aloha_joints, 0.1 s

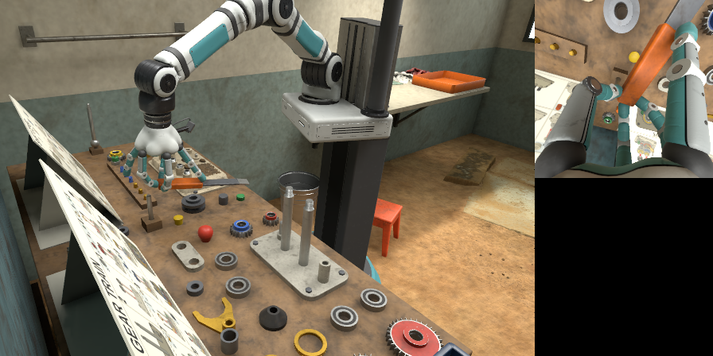R joints -36 49 66 -5 64 -36, 617 389 133, 5 -5 -100, 26 96 -4, 21, tips 0 -16 143, 98 -32 141, 15 20 147, -8 11 143, -90 -29 145. Torso joints 652. Base. Camera 588 1258 572, -24 -86 -45, -97 25 4
[-0.636, 0.851, 1.159, -0.083, 1.120, -0.635, 0.13, 0.000, -0.016, 0.143, 0.098, -0.032, 0.141, 0.015, 0.020, 0.147, -0.008, 0.011, 0.143, -0.090, -0.029, 0.145, 0.652, 0.000, 0.000, 0.000]

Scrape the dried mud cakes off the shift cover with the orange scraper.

[-0.594, 0.737, 1.305, -0.131, 1.098, -0.478, 0.04, 0.000, 0.011, 0.122, 0.099, -0.032, 0.140, -0.009, -0.011, 0.118, 0.009, 0.000, 0.131, -0.090, -0.029, 0.145, 0.652, 0.000, 0.000, 0.000]
